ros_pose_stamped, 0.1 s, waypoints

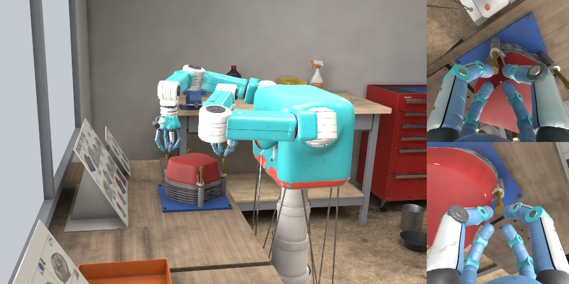R 464 -92 999, 0 0 -100, 17 -98 0, 20, tips 0 -17 122, 17 0 123, 0 16 122, -16 0 122. L 272 -23 999, 1 0 -100, -24 97 0, 21, tips 0 17 122, 16 0 122, 0 -17 123, -17 0 122. Base. Camera 600 1528 1469, -18 -95 -26, -98 17 3
right_pose: {position: {x: 0.4644, y: -0.0918, z: 0.9994}, orientation: {x: -0.996, y: -0.088, z: 0.001, w: 0.002}}
right_gripper: {position: 0.0201}
right_thumb: {thumb_x: 0.0000, thumb_y: -0.0172, thumb_z: 0.1224}
right_index: {index_x: 0.0174, index_y: 0.0000, index_z: 0.1228}
right_middle: {middle_x: 0.0000, middle_y: 0.0163, middle_z: 0.1219}
right_ring: {ring_x: -0.0162, ring_y: 0.0000, ring_z: 0.1223}
left_pose: {position: {x: 0.2724, y: -0.0228, z: 0.9994}, orientation: {x: -0.122, y: 0.992, z: -0.002, w: 0.003}}
left_gripper: {position: 0.0208}
left_thumb: {thumb_x: 0.0000, thumb_y: 0.0169, thumb_z: 0.1223}
left_index: {index_x: 0.0163, index_y: 0.0000, index_z: 0.1222}
left_middle: {middle_x: 0.0000, middle_y: -0.0173, middle_z: 0.1227}
left_ring: {ring_x: -0.0167, ring_y: 0.0000, ring_z: 0.1222}
base: {forward: 0.0000, left: 0.0000, turn_left: 0.000}

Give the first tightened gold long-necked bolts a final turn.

right_pose: {position: {x: 0.4565, y: -0.0969, z: 1.0026}, orientation: {x: -0.986, y: -0.169, z: 0.002, w: 0.002}}
right_gripper: {position: 0.0253}
right_thumb: {thumb_x: 0.0000, thumb_y: -0.0176, thumb_z: 0.1223}
right_index: {index_x: 0.0187, index_y: 0.0000, index_z: 0.1229}
right_middle: {middle_x: 0.0000, middle_y: 0.0185, middle_z: 0.1225}
right_ring: {ring_x: -0.0190, ring_y: 0.0000, ring_z: 0.1227}
left_pose: {position: {x: 0.2826, y: -0.0143, z: 1.0027}, orientation: {x: -0.200, y: 0.980, z: -0.001, w: 0.002}}
left_gripper: {position: 0.0249}
left_thumb: {thumb_x: 0.0000, thumb_y: 0.0193, thumb_z: 0.1228}
left_index: {index_x: 0.0191, index_y: 0.0000, index_z: 0.1228}
left_middle: {middle_x: 0.0000, middle_y: -0.0186, middle_z: 0.1228}
left_ring: {ring_x: -0.0189, ring_y: 0.0000, ring_z: 0.1227}
